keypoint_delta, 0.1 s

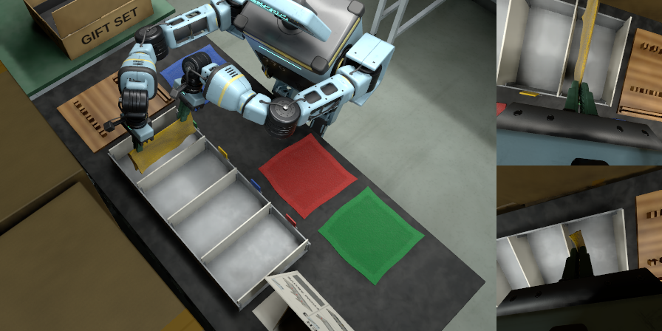R -356 1292 810, -15 98 -13, -66 0 75, 4. L -222 1290 928, -31 91 -26, -66 -1 75, 6. Base. Camera 1479, 0 87 50, 100 0 0

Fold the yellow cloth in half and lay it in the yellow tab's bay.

R501514496496500504502500497 L500514495497500503503500497 B500500500
